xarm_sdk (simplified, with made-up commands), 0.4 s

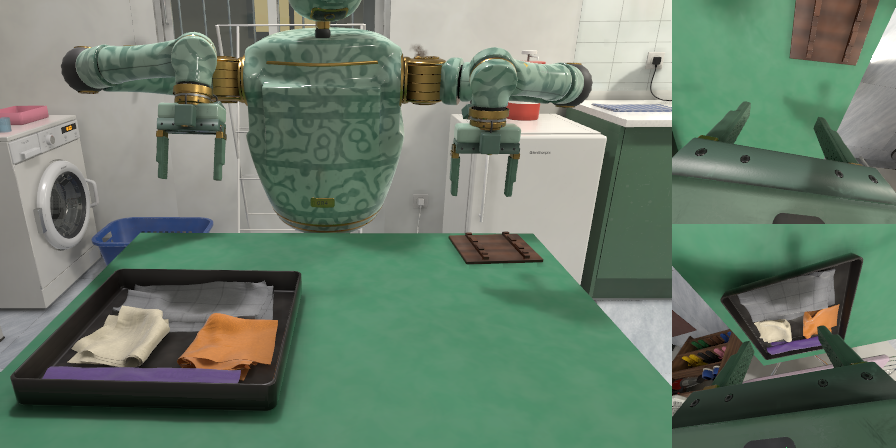R 480 -206 237, 36 -2 -93, 1 100 -1, 90. L 403 326 191, 0 0 -100, 1 100 0, 90. Base. Camera 1360 115 479, -93 -6 -36, -7 100 -1
right.set_servo_cartesian([480.0, -206.4, 236.9, -179.1, 21.3, 179.6])
right.set_gripper_position(694)
left.set_servo_cartesian([403.2, 326.2, 190.9, 179.9, -0.2, 179.4])
left.set_gripper_position(692)
base.move(0.0, 0.0, 0.0)

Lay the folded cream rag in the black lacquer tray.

finish()
